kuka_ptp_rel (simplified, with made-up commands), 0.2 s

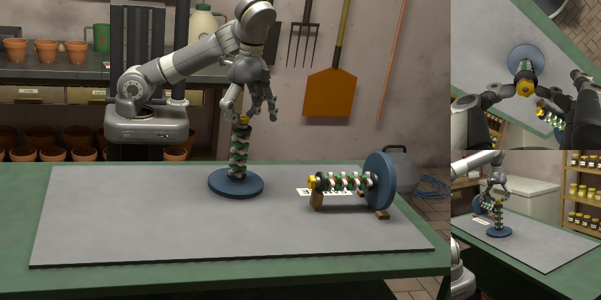R joints -76 59 -104 77 8 139 170, 544 276 221, 0 -1 -100, -60 80 -1, 33, tips 0 -30 158, 30 95 176, 0 27 161, -30 95 176. Torso joints 620. Base. Camera 1807 -28 713, -89 19 -41, 16 98 9

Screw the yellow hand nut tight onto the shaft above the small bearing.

PTP_REL {A1 0.19, A2 -2.41, A3 -0.09, A4 -2.23, A5 -3.88, A6 2.75, A7 -1.09}
GRIP(53.4)
SET_thumb({thumb_x 0.0, thumb_y -8.0, thumb_z 4.9})
SET_index({index_x 0.0, index_y 16.6, index_z -9.1})
SET_middle({middle_x 0.0, middle_y 12.3, middle_z 5.6})
SET_ring({ring_x 0.0, ring_y 14.2, ring_z -7.5})
